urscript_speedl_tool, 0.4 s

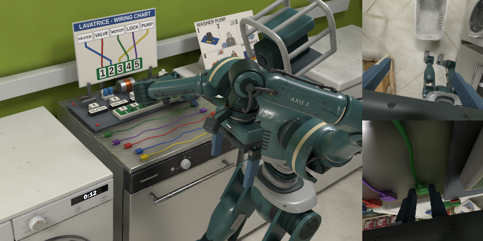R 139 1063 1874, 52 74 42, -63 0 78, 23. L 155 604 806, 0 100 0, -49 0 87, 110. Base. Camera 1081, 4 53 85, 100 -8 0

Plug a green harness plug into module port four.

speedl(in_tool([-0.008, 0.002, -0.009, 0.01, 0.09, -0.01]), a=5) # right
rq_move(255) # right
speedl(in_tool([0.000, 0.000, 0.000, 0.00, 0.00, 0.00]), a=5) # left
rq_move(0) # left
set_base([0.000, 0.000, 0.000])
